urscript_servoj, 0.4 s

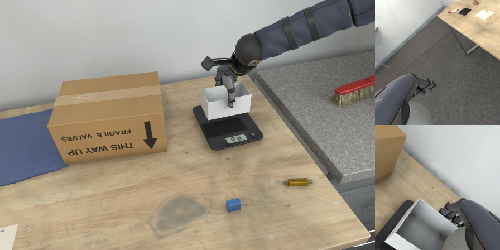R joints 16 102 -47 79 67 -53 88, 337 -779 108, 0 0 -100, 5 -100 0, 69, tips 15 5 124, 21 89 125, 4 89 125, -13 88 122, -28 88 109. L joints 100 8 -81 112 66 -104 99, 436 -65 281, 0 0 -100, -100 0 0, 96, tips 15 12 123, 21 -106 124, 4 -106 125, -13 -107 122, -28 -104 102. Torso joints 762. Camera 590 -92 619, -14 -75 -65, -97 23 -5
servoj([0.2710, 1.7849, -0.8236, 1.3738, 1.1775, -0.9333, 1.5312]) # right
rq_move(71) # right
set_thumb([0.015, 0.005, 0.124]) # right
set_index([0.021, 0.089, 0.125]) # right
set_middle([0.004, 0.089, 0.125]) # right
set_ring([-0.013, 0.088, 0.122]) # right
set_little([-0.028, 0.088, 0.109]) # right
servoj([1.7427, 0.1437, -1.4177, 1.9561, 1.1562, -1.8081, 1.7254]) # left
rq_move(0) # left
set_thumb([0.015, 0.012, 0.123]) # left
set_index([0.021, -0.106, 0.124]) # left
set_middle([0.004, -0.106, 0.125]) # left
set_ring([-0.013, -0.107, 0.122]) # left
set_little([-0.028, -0.104, 0.102]) # left
set_torso([0.762])

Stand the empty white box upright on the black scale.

servoj([0.2655, 1.7717, -0.8314, 1.3680, 1.1595, -0.9241, 1.5472]) # right
rq_move(110) # right
set_thumb([0.014, 0.020, 0.123]) # right
set_index([0.021, 0.082, 0.126]) # right
set_middle([0.004, 0.085, 0.125]) # right
set_ring([-0.012, 0.087, 0.122]) # right
set_little([-0.027, 0.087, 0.109]) # right
